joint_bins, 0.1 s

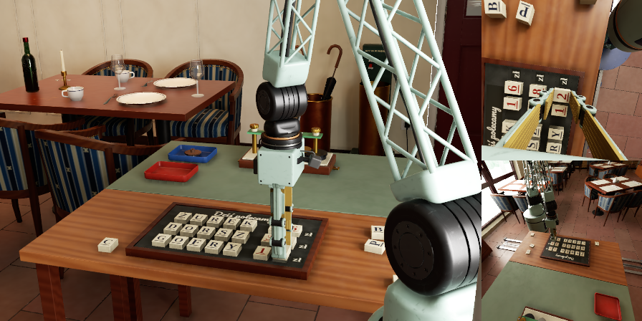R joints 46 27 139 0 14 -46, 369 -350 57, 0 0 -100, 0 100 0, 43. Torso joints 12. Base. Camera 79 854 690, 29 -90 -33, -95 -30 -2

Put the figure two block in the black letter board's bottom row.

128 128 128 128 128 128 49 128 128 128 128
